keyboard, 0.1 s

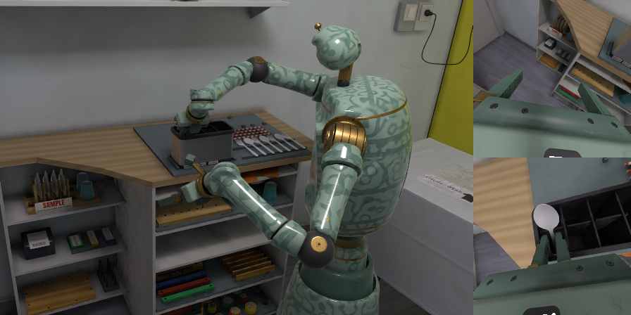R -139 645 1570, -30 79 54, 88 1 48, 15. L -123 689 1207, -64 57 52, 62 -1 78, 110. Base. Camera 782, 3 42 91, 100 -7 0

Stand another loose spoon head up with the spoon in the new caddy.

R> d4 r8 s5
